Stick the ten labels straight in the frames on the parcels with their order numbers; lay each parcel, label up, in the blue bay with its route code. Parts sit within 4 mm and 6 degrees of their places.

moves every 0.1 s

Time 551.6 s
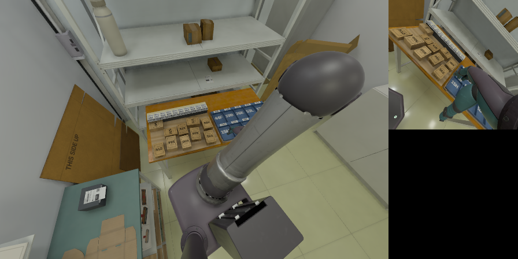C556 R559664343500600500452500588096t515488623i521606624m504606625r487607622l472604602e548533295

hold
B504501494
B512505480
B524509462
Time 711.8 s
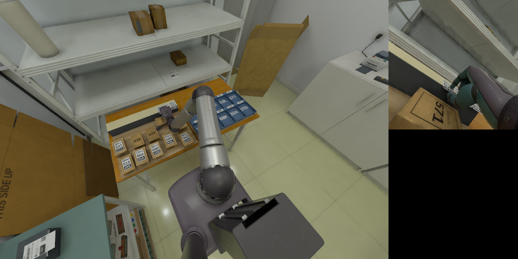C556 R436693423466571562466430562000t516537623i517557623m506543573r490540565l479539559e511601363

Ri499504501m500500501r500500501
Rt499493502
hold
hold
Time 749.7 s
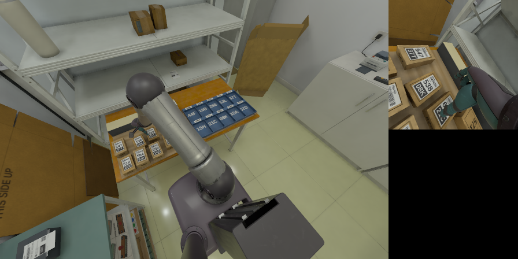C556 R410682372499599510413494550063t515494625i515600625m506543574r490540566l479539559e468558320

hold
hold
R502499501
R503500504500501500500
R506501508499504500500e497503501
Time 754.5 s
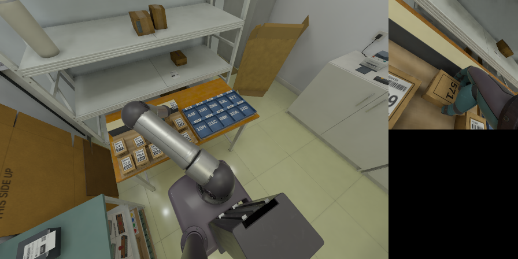C556 R439701409500600500458500591050t515501625i515590626m506543574r490540566l479539559e451586323

Rt500516500i501483500l501500497
Rm500500497r500500497
R501490500t500515500m500500497r500500497l501501498
R501473499m500500497l500500498
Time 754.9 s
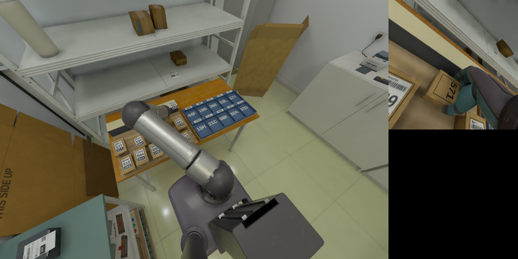C556 R439700409500600500458500591049t515502625i516589626m506543569r490540562l479540556e451586323

R502459496m500500497r500500497l500500498
R505453489i500486500m500500497r500500497l500500498e512460485
R510462479
R514476466m500500497r500501498l500501498
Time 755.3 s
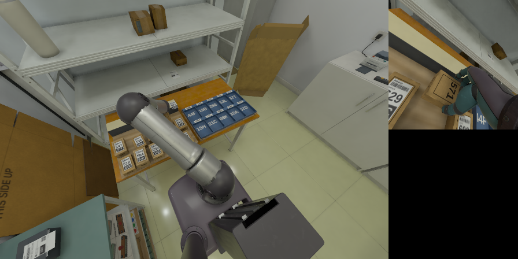C556 R440686405500600500458500591049t515502625i515589626m506543566r490540559l479540553e455573319

R514490465500495500500
R510497475500486500500
R506499489500474499500t501515500m500501498r499501499l500501499
R503499497499460500500e507508521
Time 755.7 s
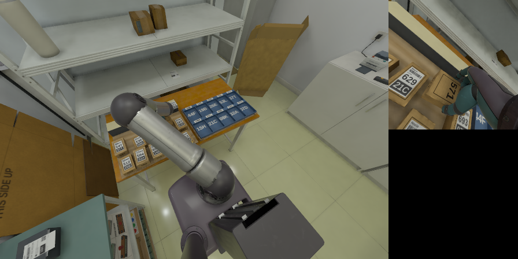C556 R443685397501600501442500581049t515502625i515589626m506544563r490541557l478541552e455570315

R502499500499451500500
R502499500499446500500m500501500r500501499
R502499499500444500500
R502498499500443501500
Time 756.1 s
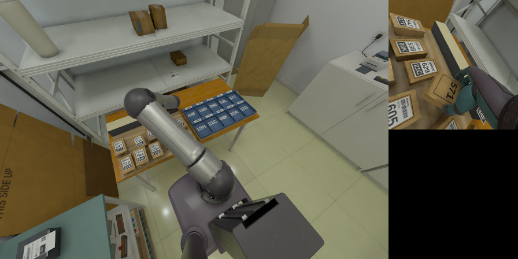C556 R443685397501600501405501533050t515502625i515589626m506545563r490542556l478541551e459574325

R502499499499443501500
R502499500499443501500
R502499500499448500500
R503499499499457500500
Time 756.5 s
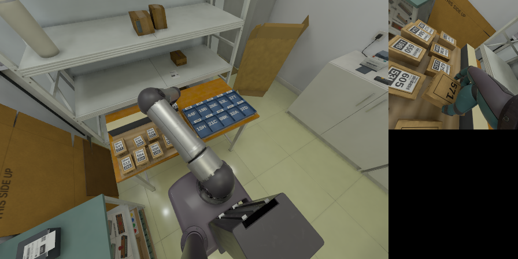C556 R443685397500600501405500470050t515502625i515589626m506545563r490542556l478541551e463582335

R502510499499470500500
R502530499
R501537499
R501528500
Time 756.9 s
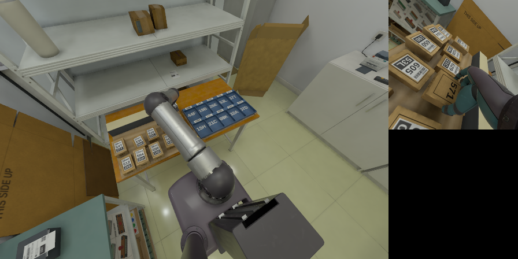C556 R443694397500600500412500452050t515502625i515589626m506545563r490542556l478541551e464591341

hold
hold
R501499499
hold
R501500499
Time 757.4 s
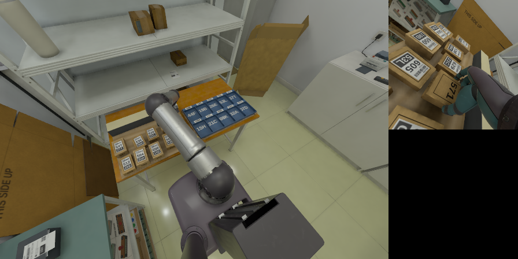C556 R443695397500600500412500452050t515502625i515589626m506545563r490542556l478541551e464593341

R500507500
R500514500501499500500
R500516500
R501512500
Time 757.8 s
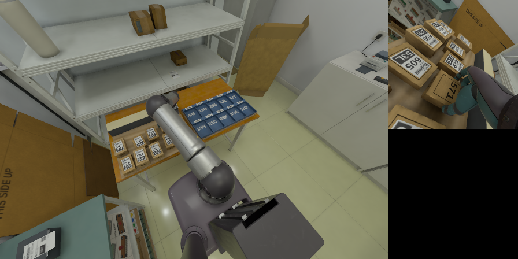C556 R443700397500600500413500451050t515502625i515589626m506545563r490542556l478541551e464596342

R501506499
R501503499
hold
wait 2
R501500499499500500500t500508500i501493500
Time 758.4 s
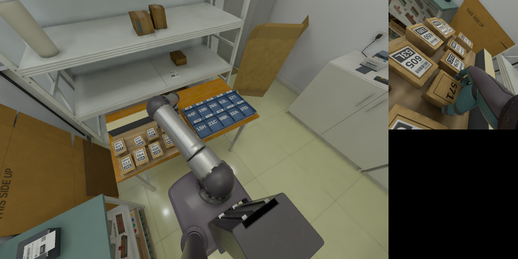C556 R443701397500600501413500451050t515502625i515589626m506545563r490542556l478541551e464597343

R501500500498500499500t500500501i500499500
R501498500499500500500t500498500i500502500
R501495499501500500500t500496500i500504500
R501487499i500504500
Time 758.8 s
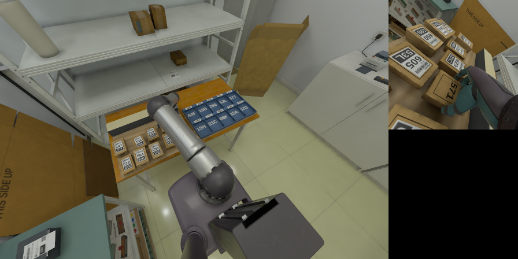C556 R443701397500600499413500451054t515499625i515591626m506545563r490542556l478541551e465598343

R501478499t500498500i500504500m500500501r500500501l500500501
R501470500t500499500i500503500m500499505r500499504
R501467500i500503500m500500506l501498505
R501475499m500500506r500499507l500499504
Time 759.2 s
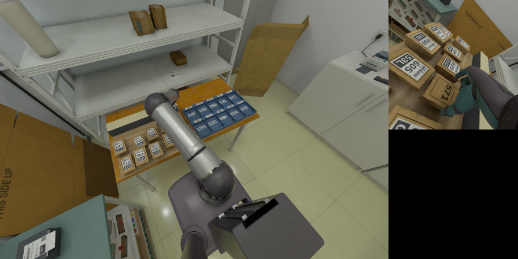C556 R443692397500600501413501451058t515497625i515596626m506544567r490541559l478541553e464591341

Rm500500506l500499502
Rm500499505r500500504l500500502
Rr500500502
hold
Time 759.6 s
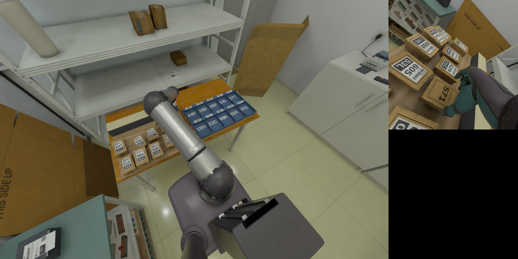C556 R443689397500600500413500451059t515497625i515597626m506544574r490540565l478540557e464589340

Rr500500501l500500502
R504498502501504502500t500511500i500490500l501499502
R508497507502510506500
R512495511502517509500t500510500i500491500
R514495512503520510500t500510500i500491500
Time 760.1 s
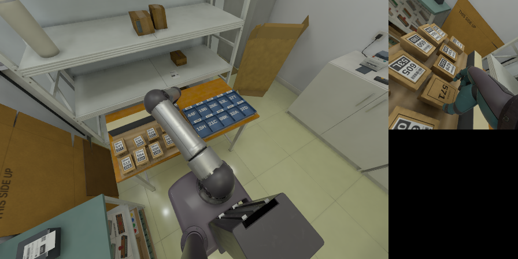C556 R444689399495600502409497460043t515507625i515587626m506544574r490540566l479539559e466587341

R514495513503521510500t500510500i500490500
R514495513503521510500t500509500i500491500e511490504
R514495513503521511500t500508500
R514495512503521511500t500502500i500494500
